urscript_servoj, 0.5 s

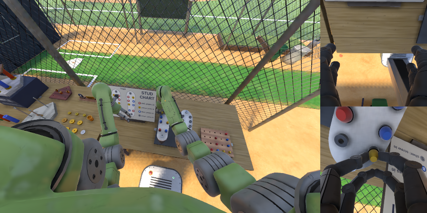R joints -31 30 8 64 141 115 56, 558 82 191, 13 6 -99, -43 90 0, 10, tips 18 -12 143, 18 13 143, -18 6 145, -18 -3 145. L joints 26 -30 77 70 68 -158 132, 394 351 287, 0 0 -100, 0 -100 0, 126, tips 18 74 147, 18 -74 147, -18 -74 147, -18 74 147. Torso joints 822. Base. Camera 98 13 918, 56 10 -82, 18 -98 0
servoj([-0.5331, 0.5188, 0.1360, 1.1251, 2.4594, 2.0141, 0.9844]) # right
rq_move(236) # right
set_thumb([0.018, -0.012, 0.143]) # right
set_index([0.018, 0.013, 0.143]) # right
set_middle([-0.018, 0.006, 0.145]) # right
set_ring([-0.018, -0.003, 0.145]) # right
servoj([0.4510, -0.5323, 1.3450, 1.2182, 1.1923, -2.7508, 2.3122]) # left
rq_move(0) # left
set_thumb([0.018, 0.074, 0.147]) # left
set_index([0.018, -0.074, 0.147]) # left
set_middle([-0.018, -0.074, 0.147]) # left
set_ring([-0.018, 0.074, 0.147]) # left
set_torso([0.822])
set_base([0.000, 0.000, 0.0000])

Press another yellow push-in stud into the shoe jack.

servoj([-0.5320, 0.5209, 0.1111, 1.1069, 2.4879, 1.9590, 1.0119]) # right
rq_move(255) # right
set_thumb([0.018, 0.030, 0.111]) # right
set_index([0.018, -0.041, 0.094]) # right
set_middle([-0.018, -0.046, 0.087]) # right
set_ring([-0.018, 0.049, 0.085]) # right
servoj([0.4497, -0.5239, 1.3480, 1.2054, 1.1941, -2.7533, 2.3155]) # left
set_torso([0.821])
set_base([0.000, 0.000, 0.0002])
